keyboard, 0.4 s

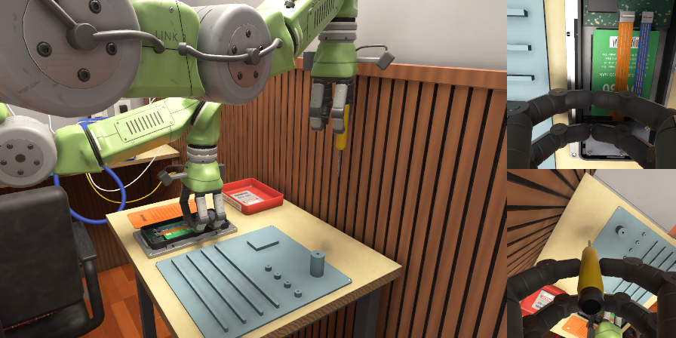R 134 157 630, 0 100 0, -38 0 -93, 11, tips 19 -14 130, 18 13 131, -18 6 130, -18 -6 130. L -111 377 693, -6 100 -4, -54 0 84, 0, tips 18 7 130, 18 -6 130, -18 -8 130, -18 8 130. Base. Camera 1218, 0 34 94, 100 0 0

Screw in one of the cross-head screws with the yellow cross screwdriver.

R> x11 L> z46 thumb 0 27 9 index 0 -31 9 middle 0 -30 10 ring 0 30 10
